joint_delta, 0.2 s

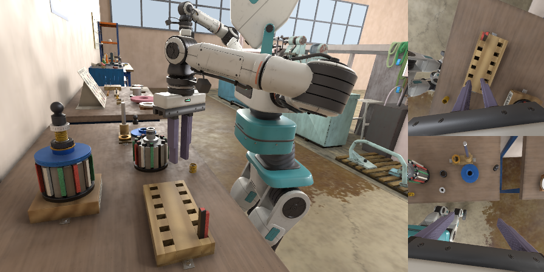R joints -8 126 36 96 -49 107 -153, 350 -368 349, 0 0 -100, 0 -100 0, 128. L joints 115 67 -101 109 -77 98 -10, 410 334 160, 0 -1 -100, 79 62 0, 27. Torso joints 342. Base. Camera 446 897 419, -16 -93 -33, -99 15 6

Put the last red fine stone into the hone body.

R500501500500500500500500 L490590507498463526302501 B500500500
